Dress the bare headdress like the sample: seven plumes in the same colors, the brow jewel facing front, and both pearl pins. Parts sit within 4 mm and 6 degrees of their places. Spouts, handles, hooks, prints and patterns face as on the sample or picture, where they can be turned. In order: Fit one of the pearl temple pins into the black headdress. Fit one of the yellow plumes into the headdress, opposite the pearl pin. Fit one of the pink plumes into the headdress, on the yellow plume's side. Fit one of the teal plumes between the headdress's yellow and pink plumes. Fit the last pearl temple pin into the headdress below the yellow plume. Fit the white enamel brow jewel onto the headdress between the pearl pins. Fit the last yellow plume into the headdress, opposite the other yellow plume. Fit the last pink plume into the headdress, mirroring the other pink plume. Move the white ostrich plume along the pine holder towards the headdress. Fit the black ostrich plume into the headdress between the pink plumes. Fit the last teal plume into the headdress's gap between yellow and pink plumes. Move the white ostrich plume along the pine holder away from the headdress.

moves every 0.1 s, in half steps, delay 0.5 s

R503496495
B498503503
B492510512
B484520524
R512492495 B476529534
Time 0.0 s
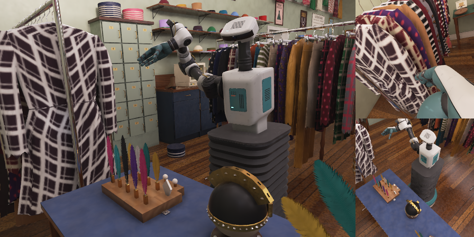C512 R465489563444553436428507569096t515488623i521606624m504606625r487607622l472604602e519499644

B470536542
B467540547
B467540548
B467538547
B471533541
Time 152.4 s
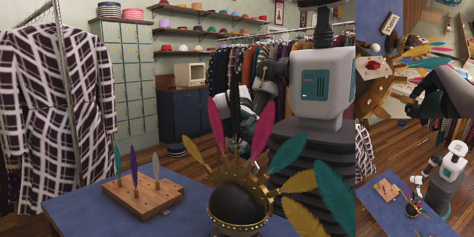C512 R540555404436550442567500426001t516534624i517556626m507545564r490542557l478541552e569585497

R505504499
R503506499
R503506499
R503504499
hold
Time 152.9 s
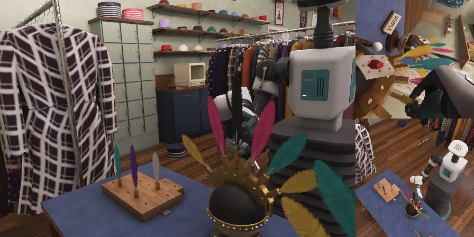C512 R540556404434546441568503427001t516534624i517556626m507545564r490542557l478541552e571586498

hold
hold
R502506501t501510497i501491497r500501499l500501499
R502512501501500498500i501490497m500500499
R501516498t501511497
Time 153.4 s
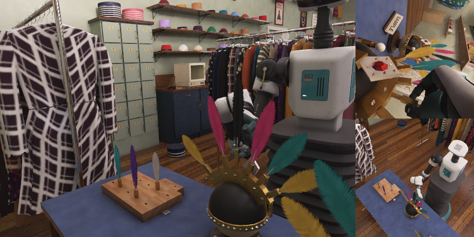C512 R540557404434546441568503427001t516534624i517556626m507545564r490542557l478541552e572587499

R501516498
R501518498503500499500
R501518498
R501514498
R501510498
R501506498
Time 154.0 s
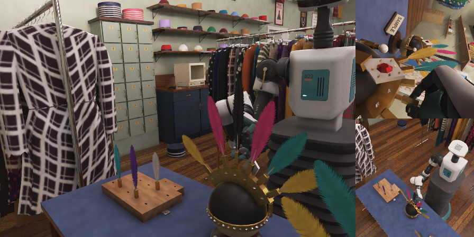C512 R540559404435547441568503427000t515535624i516557626m507545564r490543557l478542551e573587500

R501506498
Rt504509497i502489496m500501499r499501499
hold
hold
R501502498t502505499i501495499
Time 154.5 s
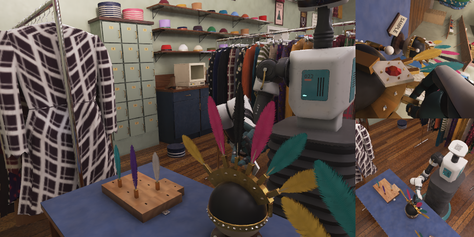C512 R540563404435547441568503427000t514536624i516557626m507545564r490543557l478542551e575588501

R502498501t500501500i500501500m500499501r501500500
R502498501500500500500t500498500i500503500
R504498500t500496500i500504500
R512492507t500491500i499510499m500500502r500498502l500499501
R521482516m500498504r499499504l501498505
R519480527t501496500i499506499m500499507r500498506l500499503
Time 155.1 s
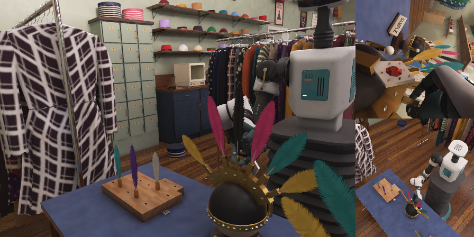C512 R540563404435547441568503427001t515535624i516556626m507546563r489543556l478542551e575588501

R511482534501498498500i500501500m500500505r500499503l501498503
R493486544502496497500m499501504r500500502l501498503
R476492553502496497500m499500502r500500502
R464508558505496496500m500500502l500500502
R454524559505494496500m500500502r500500502l500500501
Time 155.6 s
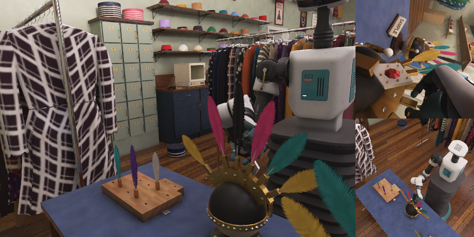C512 R542562406435547441568503427012t514527624i515566625m507544565r490542558l478541553e575588503

R447542560505496496500m500500502r500500502l500500501
R443556562506496497500m500500502l500500501
R442564564506498497500
R441566563506498497500r500499501l500501501
R441566563506500497500
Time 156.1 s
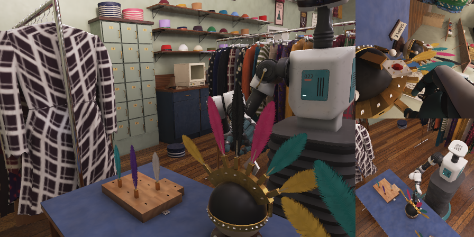C512 R539560418438550440570502429014t515527624i515567625m506543572r490541563l479538558e559581522

R442566561506500497500r500499501
R442564561505502499500
R442560564504502498500
R448554562503502499500
R452550560503502499500
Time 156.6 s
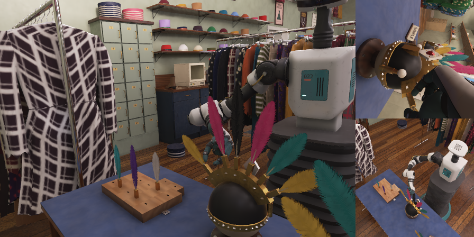C512 R524575435442556441573503432014t515527624i515567625m506543574r490541565l478539559e551561551

R462540550
R469532542502502501500
R479522529
R486514520
R495504509
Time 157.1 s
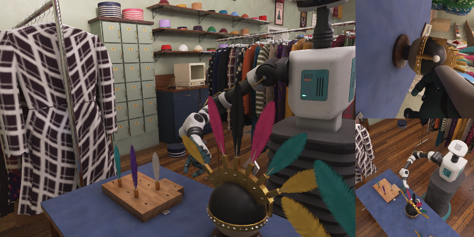C512 R507594453443560444572504431013t515527624i515567625m506543574r490540566l478539559e552551563

hold
hold
hold
R501498498
hold
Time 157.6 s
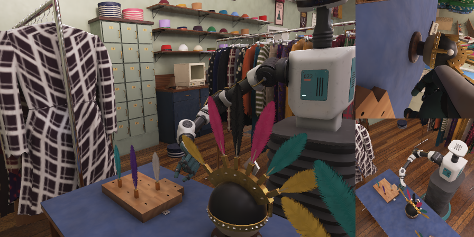C512 R500601463442561445572505430013t515527624i515567625m506543574r490540566l478539560e553549565

B500497500
B499489500
B498478499
B497469499
B497465499
B497466500
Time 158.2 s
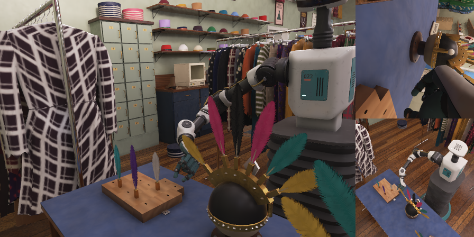C512 R500601463442561445571505430013t515527624i515567625m506543574r490540566l478539560e553549565

B498473499
B499484499
hold
hold
hold
